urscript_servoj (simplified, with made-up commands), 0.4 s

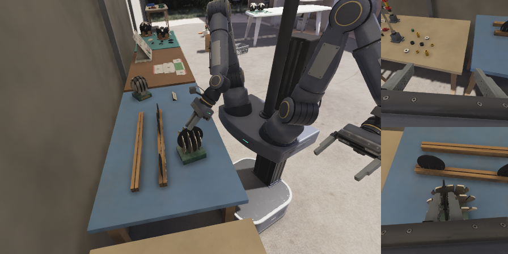R joints -48 26 -6 124 102 -43 110, 429 -38 187, 65 -9 -75, -14 -99 0, 13. L joints 59 -16 -42 131 54 74 35, 190 430 246, 88 -6 -47, -13 -98 -12, 110. Torso joints 483. Base. Camera 717 562 694, -35 -71 -61, -87 49 -7
right: servoj([-0.8375, 0.4589, -0.1034, 2.1639, 1.7790, -0.7447, 1.9227])
right: rq_move(225)
left: servoj([1.0285, -0.2843, -0.7302, 2.2949, 0.9492, 1.2981, 0.6027])
left: rq_move(0)
set_torso([0.483])
set_base([0.000, 0.000, 0.0000])

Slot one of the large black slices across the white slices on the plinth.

right: servoj([-0.8456, 0.4544, -0.0846, 2.1259, 1.8340, -0.7752, 1.8698])
right: rq_move(224)
set_base([0.000, 0.000, 0.0003])
